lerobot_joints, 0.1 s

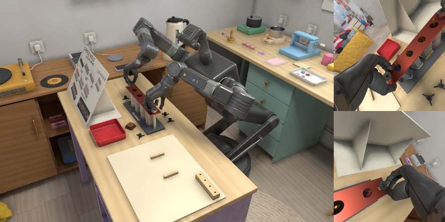R joints 154 26 -106 107 -84 106 -60, 520 -150 128, 0 -1 -100, 64 -77 1, 2, tips 12 40 123, 23 59 125, 6 55 124, -10 42 57, -22 42 52. L joints 145 50 -94 117 92 -75 52, 521 128 130, -1 0 -100, -95 32 1, 39, tips 14 -18 124, 24 -72 125, 6 -73 126, -10 -40 66, -22 -39 59. Torso joints 70. Base. Camera 1010 1127 878, -40 -72 -57, -87 48 0
{"right_j1.pos": 154.4, "right_j2.pos": 26.3, "right_j3.pos": -105.6, "right_j4.pos": 107.1, "right_j5.pos": -84.2, "right_j6.pos": 105.9, "right_j7.pos": -59.6, "right_grip.pos": 2, "right_thumb_x.pos": 12.2, "right_thumb_y.pos": 40.2, "right_thumb_z.pos": 122.5, "right_index_x.pos": 23.3, "right_index_y.pos": 59.2, "right_index_z.pos": 125.4, "right_middle_x.pos": 5.9, "right_middle_y.pos": 55.4, "right_middle_z.pos": 124.0, "right_ring_x.pos": -9.9, "right_ring_y.pos": 42.3, "right_ring_z.pos": 57.0, "right_little_x.pos": -21.8, "right_little_y.pos": 41.5, "right_little_z.pos": 52.1, "left_j1.pos": 145.3, "left_j2.pos": 49.6, "left_j3.pos": -93.6, "left_j4.pos": 116.5, "left_j5.pos": 91.7, "left_j6.pos": -75.4, "left_j7.pos": 51.7, "left_grip.pos": 41, "left_thumb_x.pos": 14.3, "left_thumb_y.pos": -18.1, "left_thumb_z.pos": 124.2, "left_index_x.pos": 23.6, "left_index_y.pos": -71.8, "left_index_z.pos": 125.3, "left_middle_x.pos": 6.1, "left_middle_y.pos": -73.2, "left_middle_z.pos": 125.5, "left_ring_x.pos": -9.8, "left_ring_y.pos": -40.2, "left_ring_z.pos": 65.7, "left_little_x.pos": -21.5, "left_little_y.pos": -39.2, "left_little_z.pos": 59.5, "t1.pos": 69.7, "forward.pos": 0.0, "left.pos": 0.0, "turn_left.pos": 0.0}

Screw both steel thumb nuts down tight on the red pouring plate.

{"right_j1.pos": 154.5, "right_j2.pos": 26.1, "right_j3.pos": -105.5, "right_j4.pos": 107.0, "right_j5.pos": -84.1, "right_j6.pos": 105.9, "right_j7.pos": -59.6, "right_grip.pos": 4, "right_thumb_x.pos": 15.1, "right_thumb_y.pos": 37.8, "right_thumb_z.pos": 123.5, "right_index_x.pos": 22.8, "right_index_y.pos": 56.9, "right_index_z.pos": 124.9, "right_middle_x.pos": 5.7, "right_middle_y.pos": 55.6, "right_middle_z.pos": 124.2, "right_ring_x.pos": -9.9, "right_ring_y.pos": 41.3, "right_ring_z.pos": 60.0, "right_little_x.pos": -20.8, "right_little_y.pos": 40.5, "right_little_z.pos": 55.1, "left_j1.pos": 149.8, "left_j2.pos": 42.9, "left_j3.pos": -97.4, "left_j4.pos": 117.4, "left_j5.pos": 87.1, "left_j6.pos": -86.2, "left_j7.pos": 80.0, "left_grip.pos": 38, "left_thumb_x.pos": 14.4, "left_thumb_y.pos": -20.7, "left_thumb_z.pos": 124.2, "left_index_x.pos": 23.6, "left_index_y.pos": -72.0, "left_index_z.pos": 125.3, "left_middle_x.pos": 6.2, "left_middle_y.pos": -73.0, "left_middle_z.pos": 125.7, "left_ring_x.pos": -10.2, "left_ring_y.pos": -40.0, "left_ring_z.pos": 65.1, "left_little_x.pos": -21.3, "left_little_y.pos": -39.4, "left_little_z.pos": 59.9, "t1.pos": 69.4, "forward.pos": 0.0, "left.pos": -0.1, "turn_left.pos": 0.0}
